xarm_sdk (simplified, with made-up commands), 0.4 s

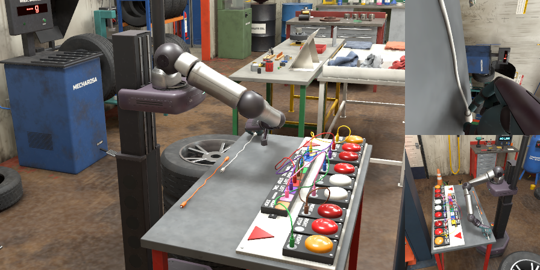R 260 458 12, -10 77 -63, -99 -1 14, 8, tips 12 30 124, 15 63 125, 6 44 74, -10 40 66, -22 39 60. Base. Camera 877 -1640 764, -37 87 -33, 92 38 -2
arm.set_servo_cartesian([259.7, 457.6, 11.8, 167.5, 49.5, -98.8])
arm.set_gripper_position(72)
arm.move_thumb(11.7, 30.3, 124.1)
arm.move_index(15.5, 63.2, 125.3)
arm.move_middle(6.3, 43.6, 74.2)
arm.move_ring(-10.1, 40.5, 65.6)
arm.move_little(-21.7, 38.9, 59.6)
base.move(0.0, 0.0, 0.0)

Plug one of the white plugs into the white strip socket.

arm.set_servo_cartesian([259.1, 457.5, 5.1, 167.4, 49.3, -98.7])
arm.set_gripper_position(0)
arm.move_thumb(15.4, 37.3, 123.9)
arm.move_index(16.3, 56.9, 125.4)
arm.move_middle(6.2, 43.7, 74.6)
arm.move_ring(-10.2, 40.4, 65.3)
arm.move_little(-21.7, 39.3, 59.2)
base.move(-0.2, 0.1, 0.0)
